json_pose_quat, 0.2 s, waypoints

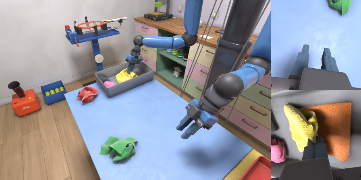R 388 -392 57, 40 0 -92, -92 0 -40, 4. L 525 212 141, 50 -18 -85, -35 -94 0, 28. Base. Camera 850 402 607, -42 -66 -62, -83 56 -3
{"right": {"position": [0.388, -0.392, 0.057], "rotation": [0.145, -0.693, 0.692, -0.142], "gripper": 0.004}, "left": {"position": [0.525, 0.212, 0.141], "rotation": [0.048, 0.946, -0.169, 0.273], "gripper": 0.028}, "base": [0.000, 0.000, 0.000]}

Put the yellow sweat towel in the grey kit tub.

{"right": {"position": [0.381, -0.392, 0.047], "rotation": [0.119, -0.698, 0.696, -0.124], "gripper": 0.006}, "left": {"rotation": [0.048, 0.947, -0.167, 0.271]}, "base": [0.000, 0.000, -0.001]}
